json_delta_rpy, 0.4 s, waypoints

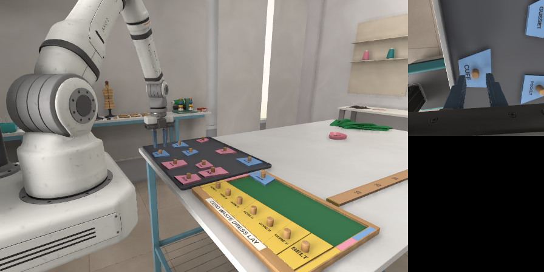R 399 328 51, 0 1 -100, 100 -9 0, 30. Base. Camera 54 -505 318, 54 80 -25, 83 -56 0

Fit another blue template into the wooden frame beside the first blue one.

{"arm": {"position": {"x": -0.3, "y": 1.5, "z": -26.7}, "rotation": {"roll": 0.4, "pitch": -0.4, "yaw": -0.5}}, "base": {"forward": -0.2, "left": 0.0, "turn_left": 0.0}}
